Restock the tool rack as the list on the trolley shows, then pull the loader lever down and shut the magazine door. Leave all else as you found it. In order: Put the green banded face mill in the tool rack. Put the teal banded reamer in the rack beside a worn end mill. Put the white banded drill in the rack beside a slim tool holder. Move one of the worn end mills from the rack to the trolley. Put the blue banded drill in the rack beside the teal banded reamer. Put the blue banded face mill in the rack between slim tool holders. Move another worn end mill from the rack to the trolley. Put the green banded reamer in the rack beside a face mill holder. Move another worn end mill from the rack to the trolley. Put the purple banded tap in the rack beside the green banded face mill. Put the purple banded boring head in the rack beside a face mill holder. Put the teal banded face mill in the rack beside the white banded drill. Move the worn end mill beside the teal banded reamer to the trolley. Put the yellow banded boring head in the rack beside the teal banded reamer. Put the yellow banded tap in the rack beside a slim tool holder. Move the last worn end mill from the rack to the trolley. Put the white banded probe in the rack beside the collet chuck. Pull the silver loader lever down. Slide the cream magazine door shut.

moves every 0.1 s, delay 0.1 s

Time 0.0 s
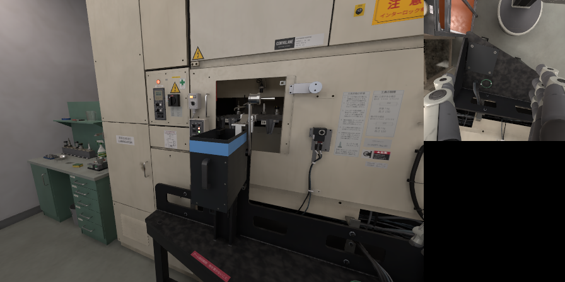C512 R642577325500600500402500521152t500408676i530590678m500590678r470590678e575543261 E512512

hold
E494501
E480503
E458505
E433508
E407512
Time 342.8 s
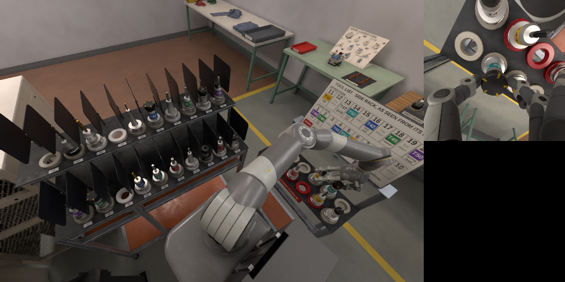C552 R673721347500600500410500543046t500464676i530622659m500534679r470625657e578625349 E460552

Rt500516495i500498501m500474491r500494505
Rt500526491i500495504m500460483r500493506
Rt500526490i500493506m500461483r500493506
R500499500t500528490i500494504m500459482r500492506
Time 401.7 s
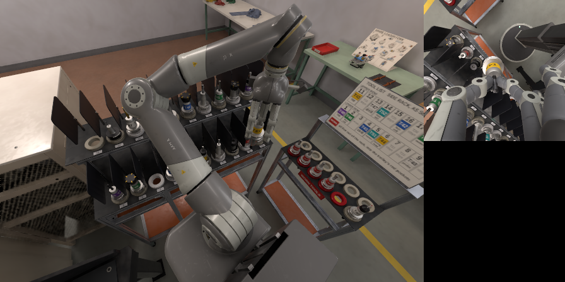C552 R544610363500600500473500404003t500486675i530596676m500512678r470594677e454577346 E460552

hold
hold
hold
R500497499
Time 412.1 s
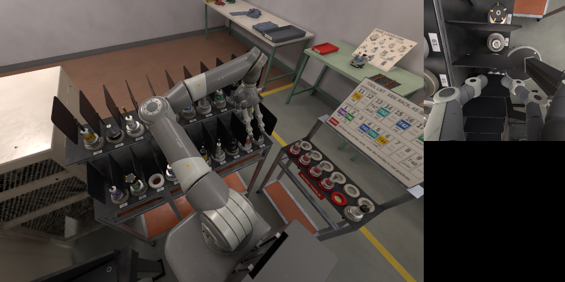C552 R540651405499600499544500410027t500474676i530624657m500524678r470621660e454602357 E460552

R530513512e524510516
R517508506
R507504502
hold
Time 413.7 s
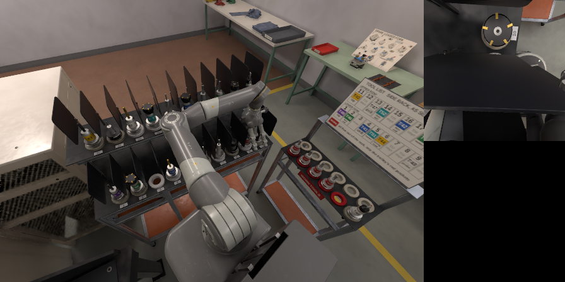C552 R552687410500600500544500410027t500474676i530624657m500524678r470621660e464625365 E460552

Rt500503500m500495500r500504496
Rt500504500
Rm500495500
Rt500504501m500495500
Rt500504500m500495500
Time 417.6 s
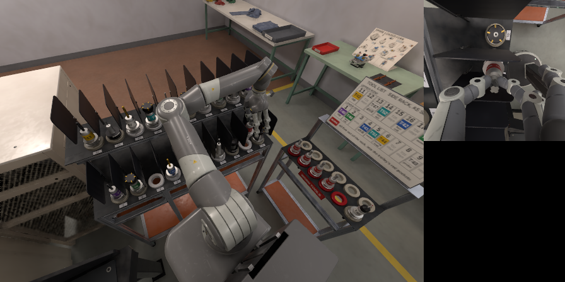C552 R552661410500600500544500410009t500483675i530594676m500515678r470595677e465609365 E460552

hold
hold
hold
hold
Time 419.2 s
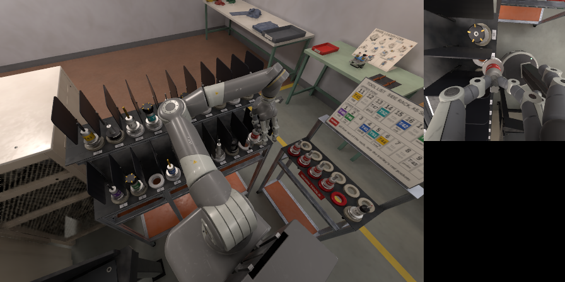C552 R560660394500600501544501410009t500483675i530594676m500515678r470595677e467610365 E460552

R543504455499510500500
R549508461499514500500
R552510467500518500500
R554510470500519500500e553507514
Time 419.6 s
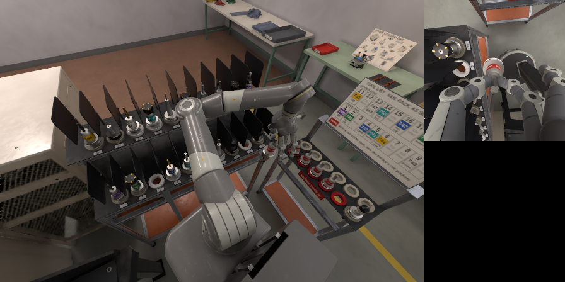C552 R580664376500600500527501404009t500483675i530594676m500515678r470595677e480614372 E460552

R554510471500519500500e554508511
R555512471500518499500e553505507
R555511471500518499500
R554510472500519499500
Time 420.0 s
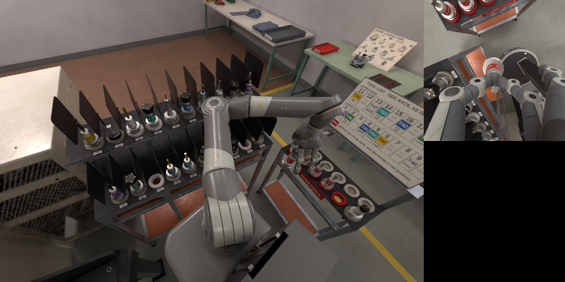C552 R604671363499600500500500400009t500483675i530594676m500515678r470595677e504616376 E460552

R555511472500519499500
R555511472500518499500e558505492
R555511472500518499500
R554511472500518499500
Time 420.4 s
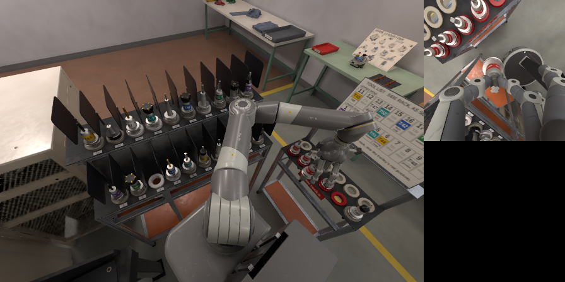C552 R628678350499600500472500404009t500483675i530594676m500515678r470595677e530617375 E460552

R555510472500517499500
R556510474500516498500e554506477
R556511477500516498500e552508474
R555511482501517499500e549503470
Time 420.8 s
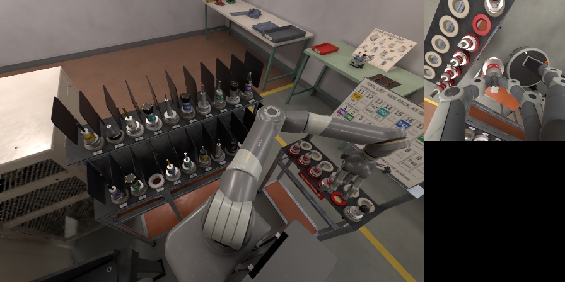C552 R652685338499600499448499414009t500483675i530594676m500515678r470595677e555619366 E460552

R554510488501517498500e546500468
R548508495501517498500
R542506502501517498500
R533504507500515498500
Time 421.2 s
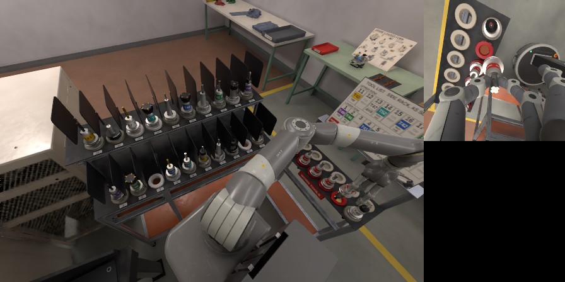C552 R674691334498600500428499431009t500483675i530594676m500515678r470595677e576620351 E460552

R524506510500512498500
R515514509501507498500
R508524506
R503530504
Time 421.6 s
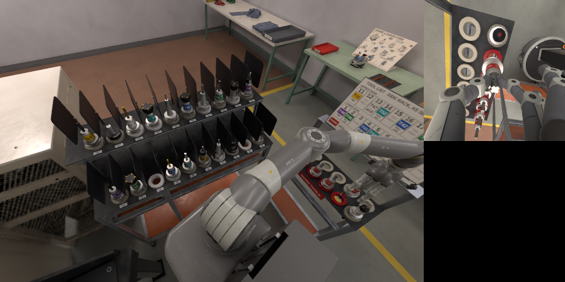C552 R684698336499600500418499442009t500483675i530594676m500515678r470595677e586622341 E460552

R500531503
R499530503
R499527502
R499520501
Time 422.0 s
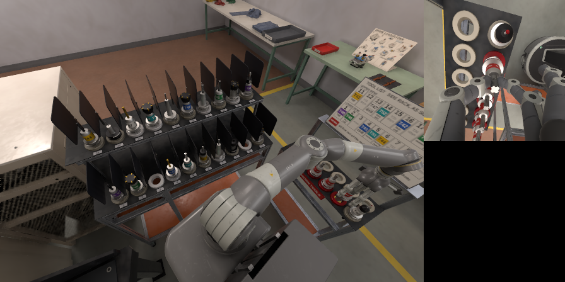C552 R685714337500600500419500442009t500483675i530594676m500515678r470595677e587631338 E460552

R499513500
R499508500
R499510500t500519491m500471485
Rt500506497m500490496
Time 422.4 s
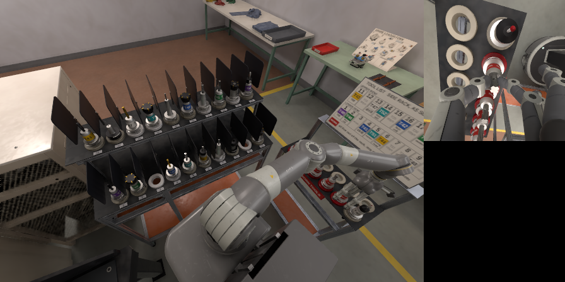C552 R685722337500600500419500442009t500483675i530594676m500515678r470595677e587635337 E460552

R499500500t500499500m500501500
Rt500498500m500502500
Rt500498500m500503500
Rt500497500m500504500
Rt500492500i500514493m500509500r500515492
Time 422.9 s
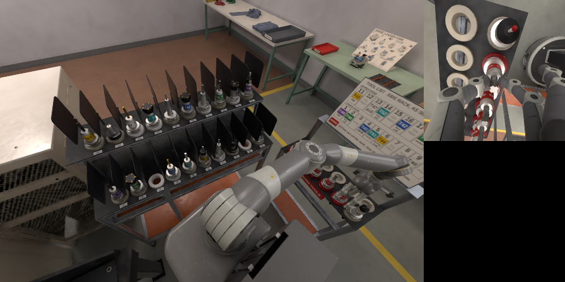C552 R685722337500600500419500442015t500479676i530594676m500518678r470595677e588636337 E460552

Ri500517491m500507500r500520488
Rt500496500i500521488m500504500r500521487
R500496500i500515490r500516489
R500489500i500512491r500511491e499498502
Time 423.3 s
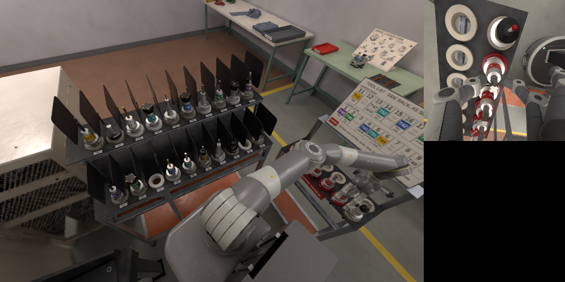C552 R685722337500600500419500442028t500473676i530613666m500525678r470615665e588636337 E460552

R500478499i500509493r500507494
R500464497
R503457492t500497500i500504497m500503500r500505496
R508462482
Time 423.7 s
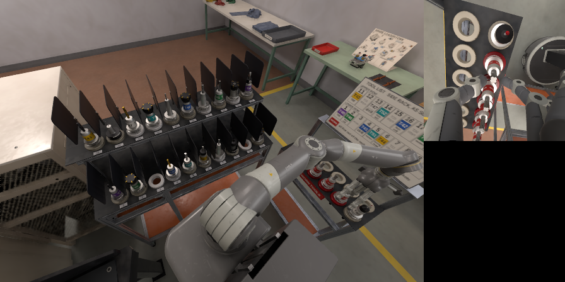C552 R685710336501600500419501442028t500473676i530624658m500525678r470620661e587632339 E460552

R514474470t500494500m500507500
R519489462t500494500m500506500
R519499461t500494500m500506500
R514503470t500495500m500504500
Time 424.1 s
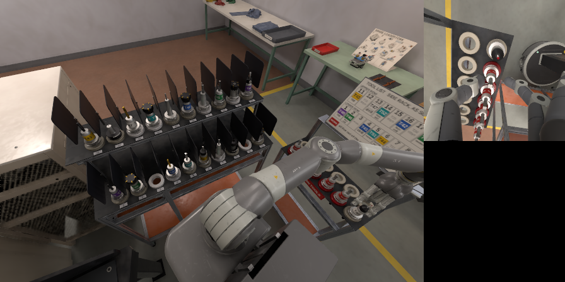C552 R692701323500600500419500442040t500467676i530625657m500531678r470625657e592625332 E460552

R508502483
R503501493
hold
hold
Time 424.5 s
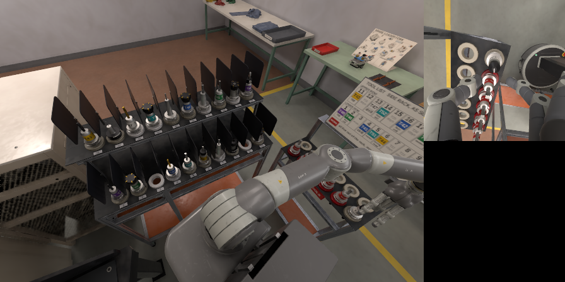C552 R695702316500600500419500442047t500464676i530625657m500534678r470625657e597625324 E460552

hold
R500509501
R500521501
R500536500
R500543500
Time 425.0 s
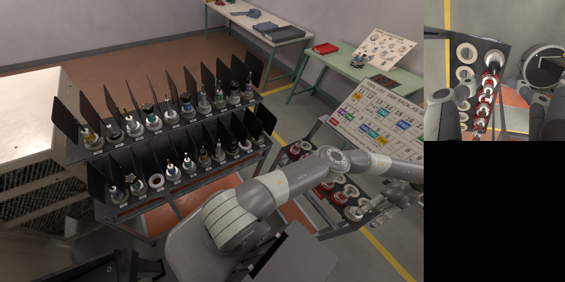C552 R695706316500600500419500442047t500463676i530625657m500534678r470625657e597628323 E460552

R500538500
R500525500t500504500m500495500
R500513500t500512500m500488500
R500504500m500488500
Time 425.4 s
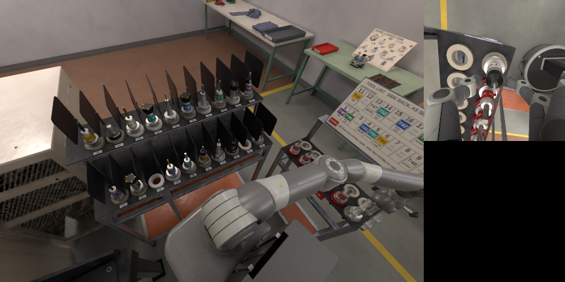C552 R695722316500600500419500442046t500464676i530625657m500533678r470625657e598636319 E460552

Rt500512500m500489500
Rt500503499m500492497r500499501
Rt500512495i500496503m500477490r500496504
Rt500521490i500493506m500463482r500493506
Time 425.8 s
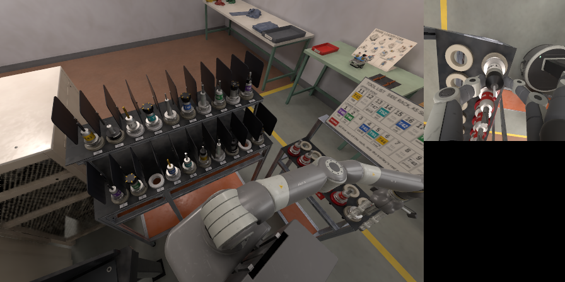C552 R695723316500600500419500442031t500472677i530625657m500527679r470625657e598636319 E460552

Rt500525489i500492506m500461480r500491507
Rt500526489i500492506m500460480r500490508
Ri500492506r500493505
Rt500525490i500492505r500497502
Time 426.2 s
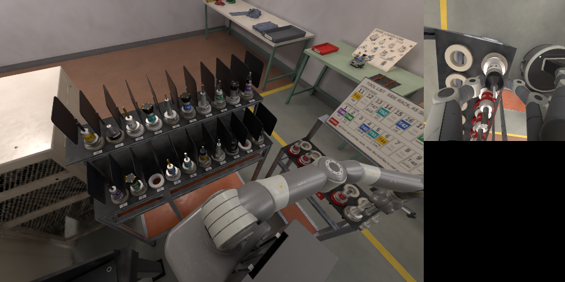C552 R695724316500600500419500442029t500473675i530616664m500525678r470613667e598637319 E460552

Ri500492505r500498501
Ri500492505r500497502
R500498501i500492505m500460481r500495503
Ri500492505
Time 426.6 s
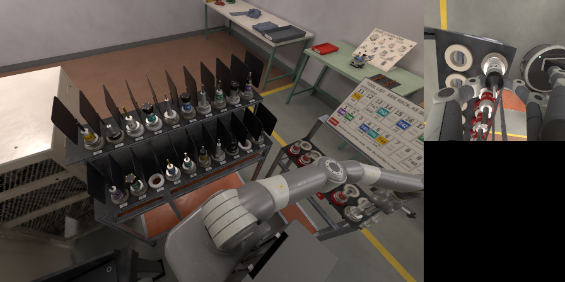C552 R695724316500600500419500442029t500473675i530607670m500525678r470609670e598637319 E460552

Ri500492504
Rr500497501
hold
Ri500497501r500497502
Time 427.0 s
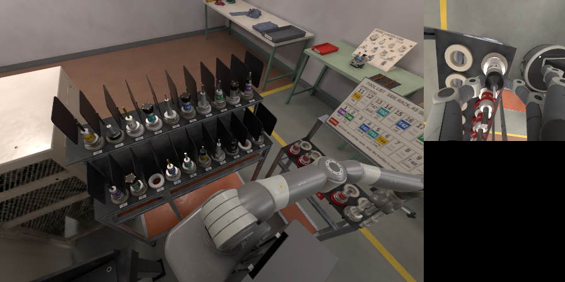C552 R695724316500600500419500442029t500473675i530597675m500525678r470603673e598637319 E460552

R501497501r500495502
R501495501
R500491500r500498501e499500503
R500486500r500496501
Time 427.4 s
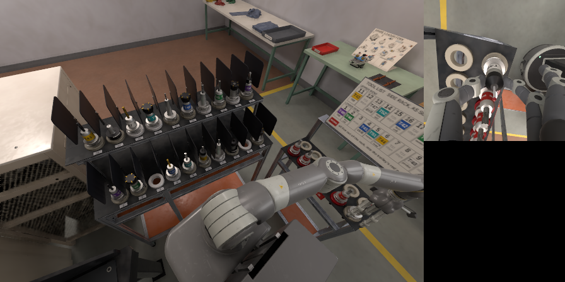C552 R695723317500600500419500442029t500473675i530595676m500525678r470597675e598636319 E460552

R500479500
R500470500
R499459499
R499453499
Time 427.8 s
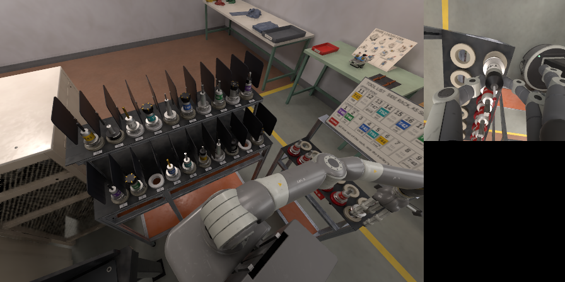C552 R695715317500600500419500442029t500473675i530595676m500525678r470594676e597634321 E460552

R498455499
R497462499
R496470498500499501500
R494480497500498501500
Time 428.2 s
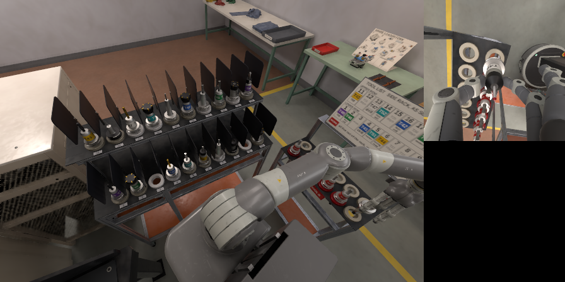C552 R695699316500600500419501442029t500473675i530595676m500525678r470594676e596625325 E460552

R494488497500498500500
R496493499
hold
hold
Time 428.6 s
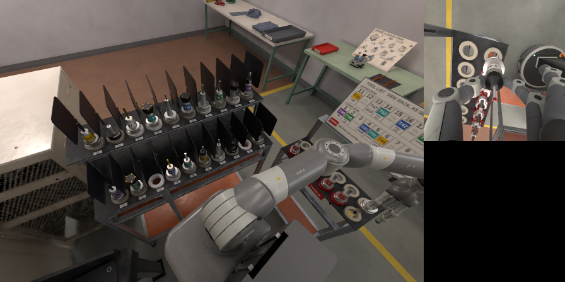C552 R693696316500600501420500440029t500473675i530595676m500525678r470594676e595622328 E460552

hold
hold
hold
R498496499
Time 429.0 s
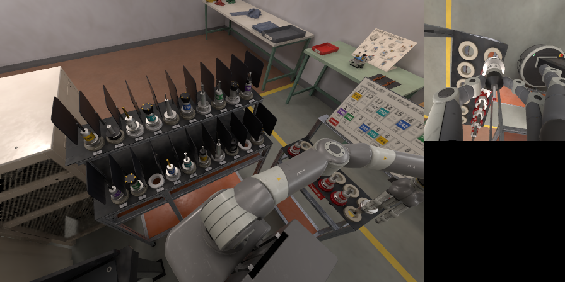C552 R693696316500600500420500440029t500473675i530595676m500525678r470594676e595622327 E460552

hold
hold
hold
R493493497500497500500
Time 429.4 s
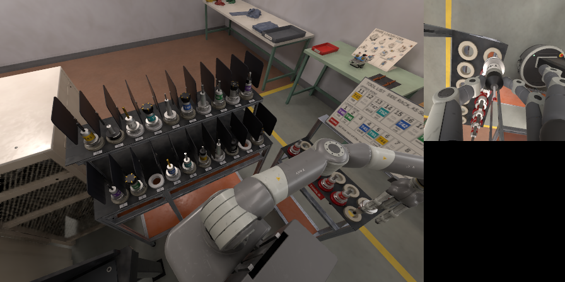C552 R693696315500600500420500440029t500473675i530595676m500525678r470594676e595622328 E460552

R486491495500494500500
R476489496500492500500
R469487498500490500500
R462485502499488500500
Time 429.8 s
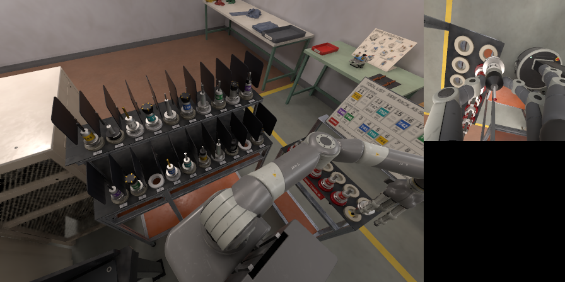C552 R685694314500600501426501432029t500473675i530595676m500525678r470594676e590621335 E460552

R457483508499486500500
R452481515499486500500
R448481521499486501500e458499539
R446480527500486501500e454500536
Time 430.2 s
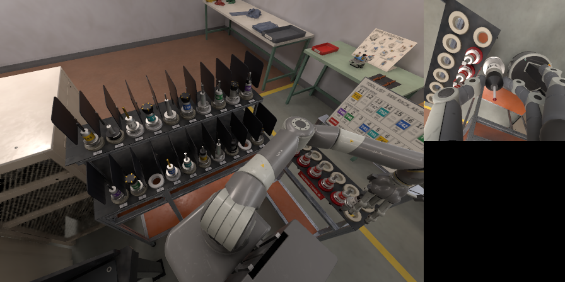C552 R666688318501600500442501419029t500473675i530595676m500525678r470594676e576620352 E460552

R446480531500486501500e451498534
R447480533499485501500
R447481533499485502500
R447481533500484502500
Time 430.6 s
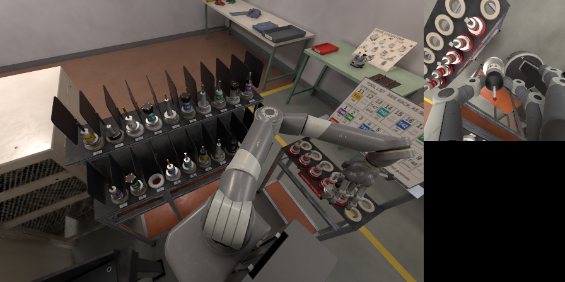C552 R643682332501600500461501408029t500473675i530595676m500525678r470594676e554620367 E460552

R448481533500484501500e446496518
R448481534500484501500
R448480534499484501500
R448480533499484501500
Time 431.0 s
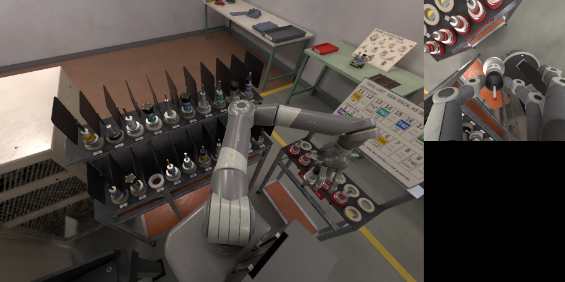C552 R621675347501600500484501401029t500473675i530595676m500525678r470594676e529619375 E460552

R448480533500484501500e446495503
R447481534500484501500e447495499
R448481534500484501500
R448480534500484501500
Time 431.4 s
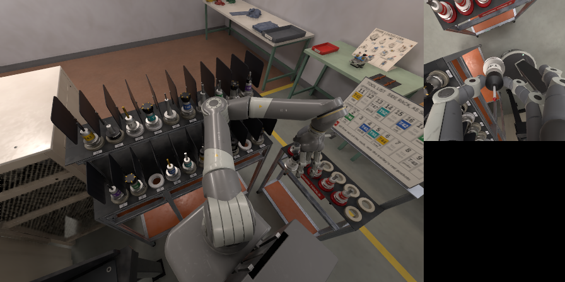C552 R598668361501600500508500400029t500473675i530595676m500525678r470594676e504617376 E460552

R448480533500484501500
R449482535500483501500e451492487
R450483538500484501500
R454485542500487501500
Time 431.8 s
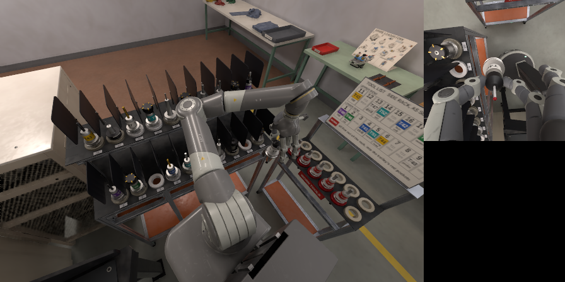C552 R576662376501600500532500405029t500473675i530595676m500525678r470594676e481614372 E460552

R458487546500490501500e469490486
R464490547e478492489
R470493548e486490492
R478497542e494492496
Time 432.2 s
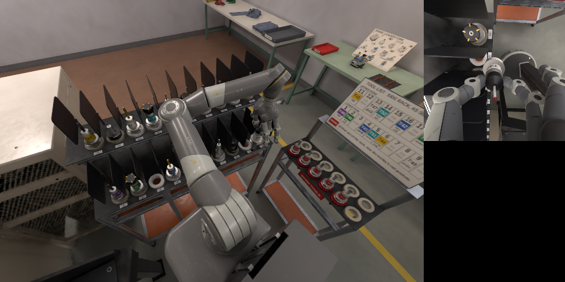C552 R558659396500600499543499410029t500473675i530595676m500525678r470594676e467611366 E460552

R484502533e497497498
R490513521e497505499
R494522513e498511500
R498529505e499518501
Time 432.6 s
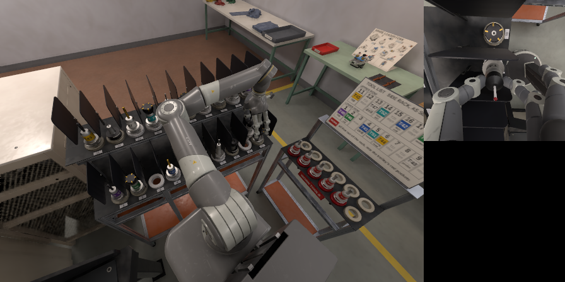C552 R552664409500600500543500410029t500473675i530595676m500525678r470594676e465611365 E460552

R500531501e498520500
R501530499e497518499
R500527499
R500520499
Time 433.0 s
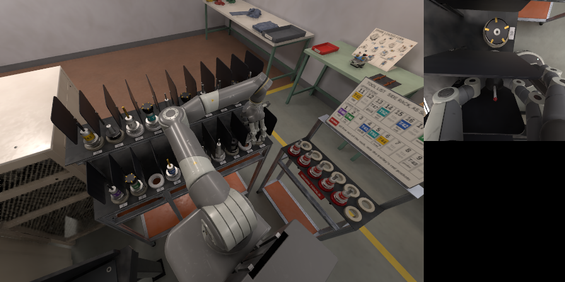C552 R551679410500600500543500410029t500473675i530595676m500525678r470594676e464619365 E460552

R500514499
R500508499
R500510499t500519493m500468486
Rt500507498m500489496
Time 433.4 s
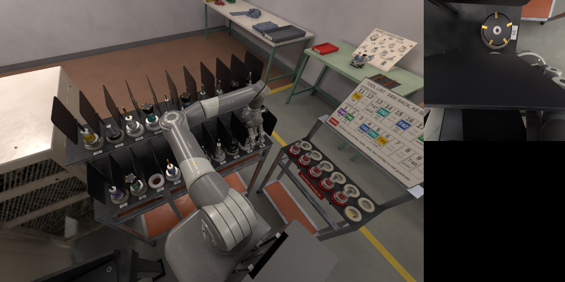C552 R551687410500600500543500410029t500473675i530595676m500525678r470594676e464624365 E460552

Rt500499500m500501500
Rt500498500m500502500
R499499499500499500500t500497500m500503500
Rt500497500m500504500
R500500500500500500500t500492500i500514493m500509500r500514493
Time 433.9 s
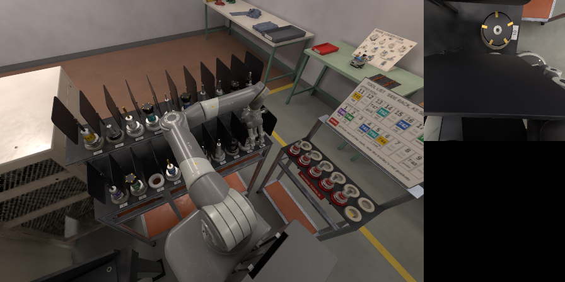C552 R551688410500600500544500410034t500470676i530595676m500527678r470594676e464625365 E460552

Rt500494500i500517491m500507500r500517491
Rt500496500i500517490r500521488
Ri500516489m500501500r500515490
R500497500i500514490r500512491
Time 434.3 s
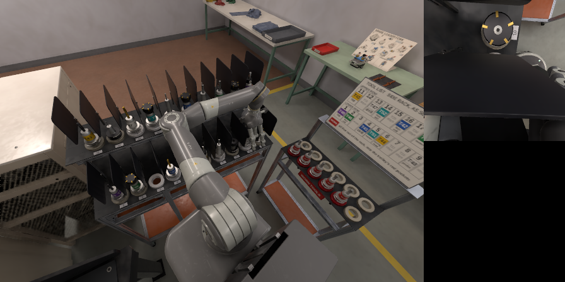C552 R551688410500600500544500410048t500463676i530610668m500535678r470610668e464625365 E460552

R500490500i500510492r500509493
R500480499i500505496
R500467499i500502498e500483501
R499455500i500504496r500501499e502476501
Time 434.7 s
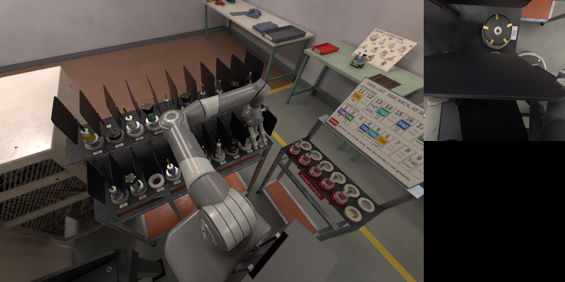C552 R551683410500600500544500410048t500463676i530622660m500535678r470624658e464622365 E460552

R499446500i500503497
R497440498500501500500i500503497
R492439496500503500500i500504496
R486440495500506500500e495460489
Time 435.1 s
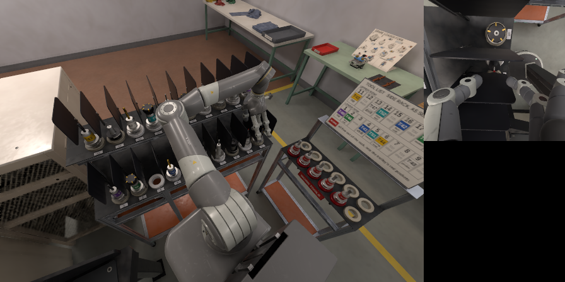C552 R551661410500600500543500410048t500463676i530622660m500535678r470624657e464609364 E460552

R480441493499509500500e492462485
R477443491499510501500e490461481
R475444490500511501500
R474445490500511500500
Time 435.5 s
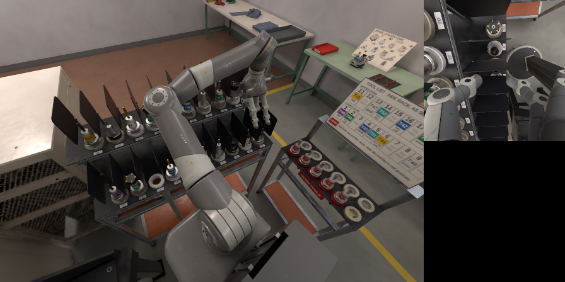C552 R543635407500600500532500405048t500463676i530622659m500535678r470624657e461591358 E460552

R473444490499511500500
R474446491499511501500e497461473
R478451492500509501500
R482460493499508501500
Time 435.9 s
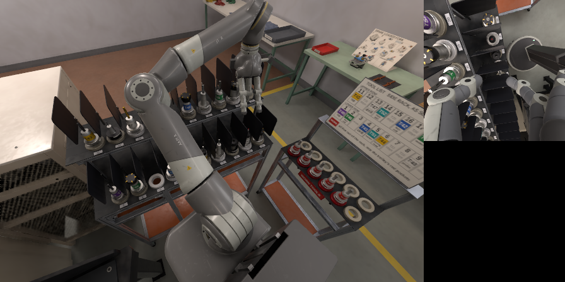C552 R532610403501600501515501401048t500463676i530622659m500535678r470624657e457573346 E460552

R486471495499506501500
R491483497500503500500
R496493499
hold
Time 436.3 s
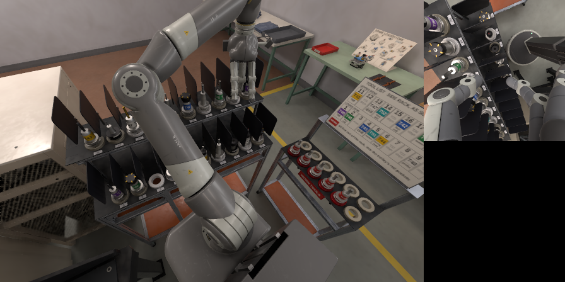C552 R525597400501600500505500400048t500463676i530622659m500535678r470624657e457563338 E460552

hold
hold
hold
hold
